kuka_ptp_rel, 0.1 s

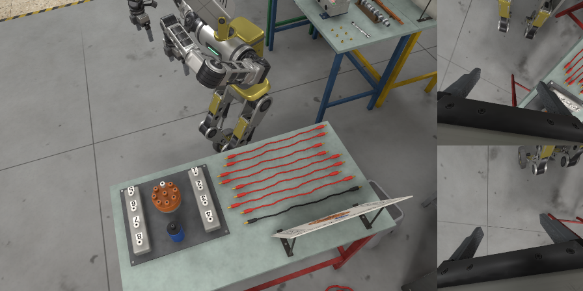R joints 39 110 -13 124 -61 103 -152, 259 -388 294, 0 0 -100, 0 100 0, 110. L joints 122 10 -80 103 -56 96 -82, 280 -32 334, 0 0 -100, 0 100 0, 110. Torso joints 387. Base. Camera 743 954 1275, -30 -48 -83, -79 61 -7

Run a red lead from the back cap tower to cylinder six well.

R: PTP_REL {A1 -0.92, A2 -0.38, A3 0.71, A4 -0.29, A5 -0.24, A6 0.10, A7 0.13}
L: PTP_REL {A1 -0.20, A2 0.00, A3 -0.15, A4 -0.30, A5 -0.14, A6 0.06, A7 -0.34}
SET_base({forward -0.2, left -0.2, turn_left 0.30})
